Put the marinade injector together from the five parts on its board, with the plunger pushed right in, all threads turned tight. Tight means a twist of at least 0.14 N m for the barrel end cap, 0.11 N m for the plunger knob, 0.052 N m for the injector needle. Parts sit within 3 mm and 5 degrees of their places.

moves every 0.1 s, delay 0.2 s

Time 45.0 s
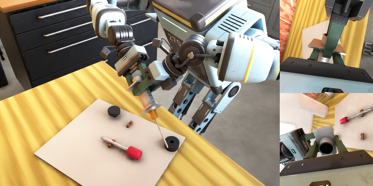C540 R505623398535544417436576513052e457593518 L504625398436576510567549557039e610586373

B501533559
B501531555
B501528549
B501523542
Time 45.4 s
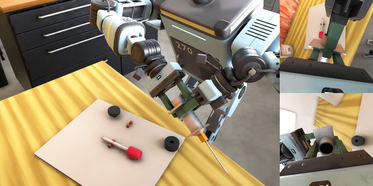C540 R535623374550544425434575501052e465593485 L534625374435576499555548568039e643587370

L499500502 B501518533
B501512521
B501505509
hold
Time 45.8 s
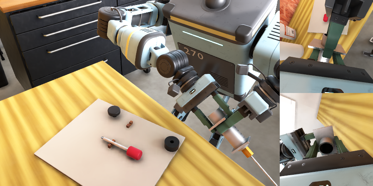C540 R556623362558544432435575493052e475593461 L555625362435576491547549574039e666587371

hold
hold
hold
hold
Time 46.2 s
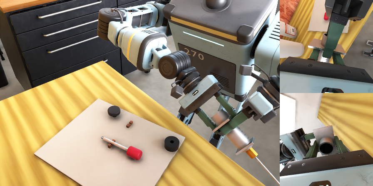C540 R557623362559544432435576493052e476593459 L556625362436576490546549574039e668586371

hold
hold
R500500500500500500516 L500500500
hold
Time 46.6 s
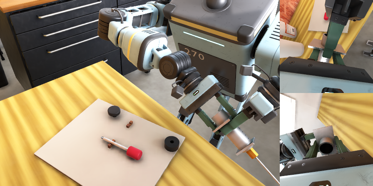C540 R557623362559544432435575493052e476593459 L556625362436576490546549574039e669586371

L500499500
hold
R499500502
R497498504
R494495507
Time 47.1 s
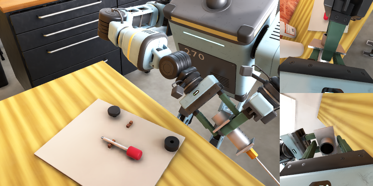C540 R557623362559544432435575493068e476593459 L556626362436576491546548574039e668586371

R489492513
R483491517500499502500 L499499500499500500500
R475493518500498506500 L498500499497501500500
R467499516501495512500 L496501498495503501500
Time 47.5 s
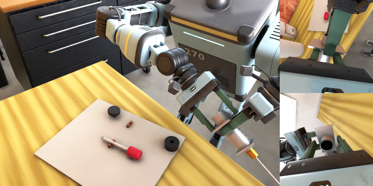C540 R554621365559544432435576493068e473592462 L556626362436576491546548574039e668586371

R459508512502491520500 L493502497492506502500
R453516508502488526500 L491503496489507502500
R448520506503484529500 L489503495488508502500
R445522506505481530500 L488503495487508502500
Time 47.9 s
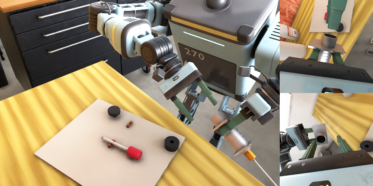C540 R540620372554556437423562488068e466592469 L554626361434574488549555568039e668586370

R444523506506479529500 L488503495486508501500
R444524506507478528500 L488503495486508501500
R444525506508477527500 L488504495486508501500
R444525506509475526500 L489504494486508501500
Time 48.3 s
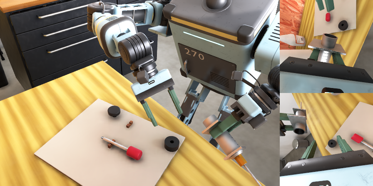C540 R516630375540580455409527467068e465592470 L549628359430569482555567549039e664584369

R443525507511474524500 L489503495486507501500
R446524506512475521500 L489502495486506501500
R451522505512477518500 L490503496487506501500
R460518504511481515500 L492502496489505500500
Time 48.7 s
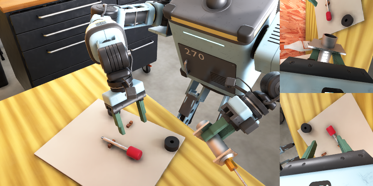C540 R491641378519596479423501436068e469593466 L544630356427564477558577527039e660582367

R473512503508487510500 L495501497493503500500
R485507502504492505500 L497499499496502500500
R493503501
R498501500
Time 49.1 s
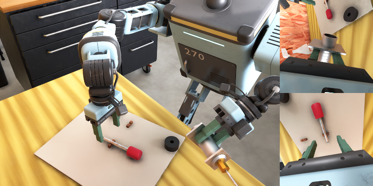C540 R474648380502600498444500417068e476595458 L540631354425560473559580510039e657582366

R500500499500500501500
hold
hold
R500503501500500500460
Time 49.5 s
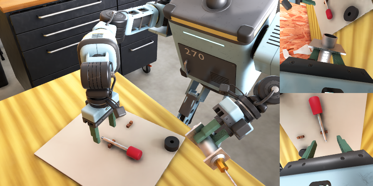C540 R472649381500600500447500415068e477595458 L540631354424559472560580509039e656582366

R500506503500500500460
R500512504500500500463
R500516505
R501519504 L500500500
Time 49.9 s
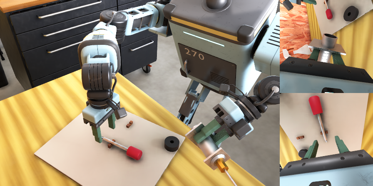C540 R473650381500600500447500415049e476596458 L540631354424559472560580509039e656582366

R500519504
R500517502e498504501
R500514501
R501509500
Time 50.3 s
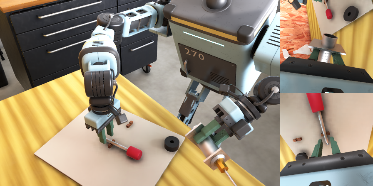C540 R473658383500600500447500415027e474599460 L540631354424559472560580509038e656582366

R501506500
R500502500
hold
hold
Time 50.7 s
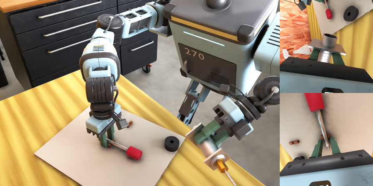C540 R473662383500600500447500415027e474600460 L540631354424559472560580509038e656582366

hold
hold
R499500499500500501500
R499499499
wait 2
R500499500
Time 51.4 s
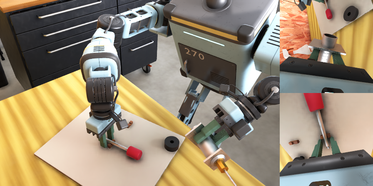C540 R473662383499600500447500415027e474600460 L540631354424559472560580509038e656582366

hold
hold
hold
R500500500500500500474
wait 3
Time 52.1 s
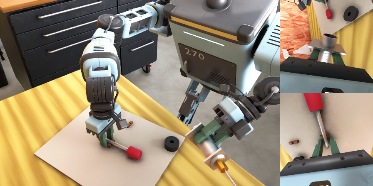C540 R472662383499600500447499415017e474600460 L540631354424559472560580509038e656582366

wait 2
R500498500
R500494500
R502487503500502499500 L498500501
R507481508500505497500 L494501502
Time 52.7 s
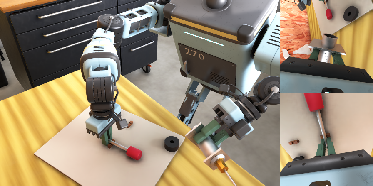C540 R472662383499600500447500415009e474600460 L540631354424559472560580509038e656582366

R514479516501510494500 L485504504
R523480526502518491500 L475507507
R532484536503525487500 L465511510
R539486543505529485500 L459513513e453504487
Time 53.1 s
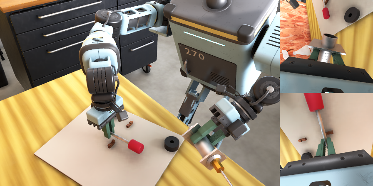C540 R476655386503600500440502420009e471596463 L536632355424559472560580509038e652581364

R540489542507529484500 L459513513e455514487
R537490534508525486500 L464511510500500501500e462521489
R530492520507519490500 L474508507e474520492
R521494505504512493500 L486505504e485513496
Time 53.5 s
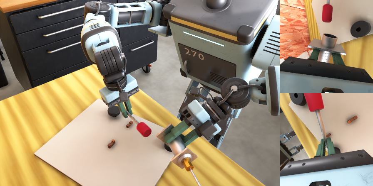C540 R491649403523597501415521451009e460593477 L519638360425560472560580509038e633582359

R512496497502506496500 L494501501e492506499
R506499495 Le499504499
R502499495 L500499500
hold
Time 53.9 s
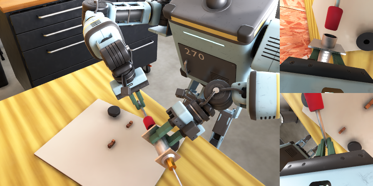C540 R501646407534594502410533471009e459593479 L512641362424559472559580509038e625588357

hold
hold
hold
hold
hold
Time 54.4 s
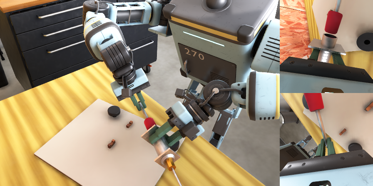C540 R501646406534594502410533471009e460593478 L511641362424559472559580509038e625589357

L500498501
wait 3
R501500499
R502499498
R503499498 L501499500
R503499498500501500500
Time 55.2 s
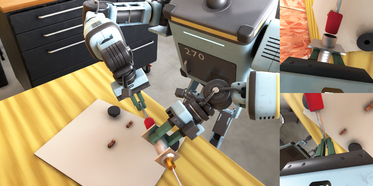C540 R502646406534594502410533471009e460593478 L511641362424559472559580509038e625588357

R502499496
R502499493
R503499490
R504499487
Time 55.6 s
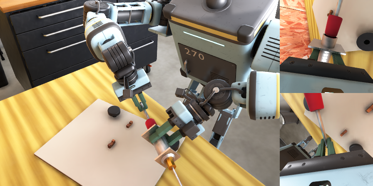C540 R503646405534594502410533472009e461593477 L512641362424559472559580509038e625588357

R506497480
R509496473
R511496468
R512495464
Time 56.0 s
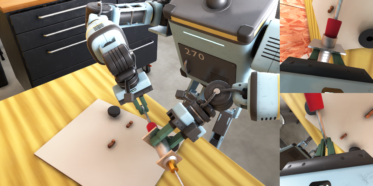C540 R504645400534594504410533472009e464593472 L512641359425559470559580509039e625588357

R512494463
R512494463
R513494463 L496501517
R513495464
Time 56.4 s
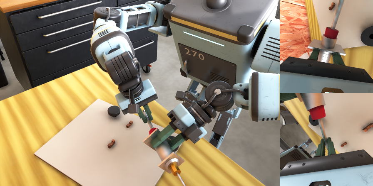C540 R507645389533594506410533472010e473594462 L513640358425559469559580509039e626588357

R512495468
R510496474
R508496480
R507496485
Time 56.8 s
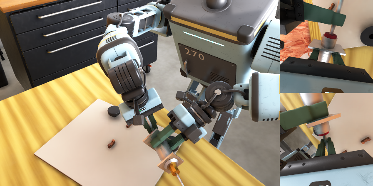C540 R510644378533594505410533471010e485595452 L513640358425559469559580509039e626588357

R504497492
R502498500
R501499504
R500499505
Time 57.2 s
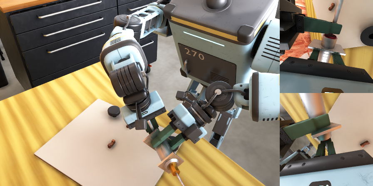C540 R511643375533594505410533472009e489596449 L513640358425559469559580509038e626588357

R500499502
hold
R501499498
hold
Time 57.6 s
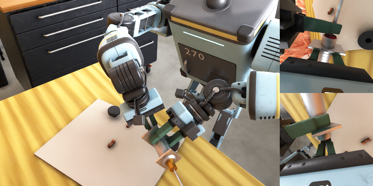C540 R510643378534594504410533472009e484595453 L512640361425559471559580508038e625588357

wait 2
R501498498e498504500
Re497509501
R502498494
R504497487497499499500
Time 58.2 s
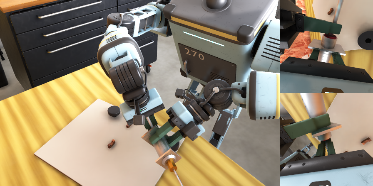C540 R510643378533594504410533473009e484596453 L512640361425559471559580508038e625588357

R506496481496499499500
R508495478495499499500
R508495478
R508495480
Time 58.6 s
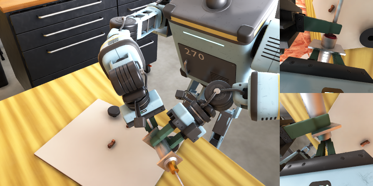C540 R510643375534594504410533471009e488598450 L512640358425559469559580509038e626588357

R506496488
R503498498
R501498506
R499499509
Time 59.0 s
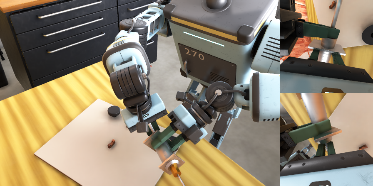C540 R511643371533594504411533469009e495598446 L513640357426559468559580510038e626588357

R500499507
R501499503
R501498500
hold
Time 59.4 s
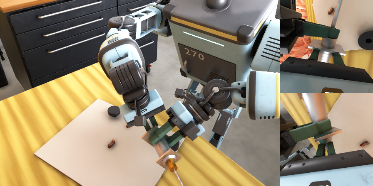C540 R510643376534594501410533470009e485598451 L512640361425559471559580509038e625588357

hold
R501499499498499499516
hold
hold
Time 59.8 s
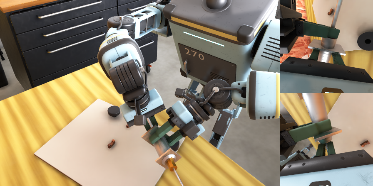C540 R510643376534594501410533471009e485598452 L512640362425559471559580509038e625588357

hold
hold
hold
hold
L499500502500500500500
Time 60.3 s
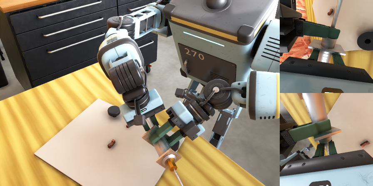C540 R510643376534594500410533470021e485598452 L512640362424559472559580509038e625588357

R500499501
R499499503
R497500508 L500499502
R496502515
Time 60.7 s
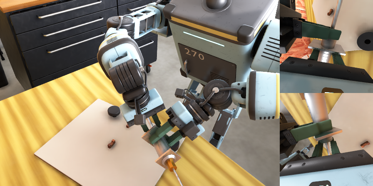C540 R511643376534594500411533469025e484598452 L512641362425559472559580509038e625589357

R494503520
R492503524
R492503526
R492503526
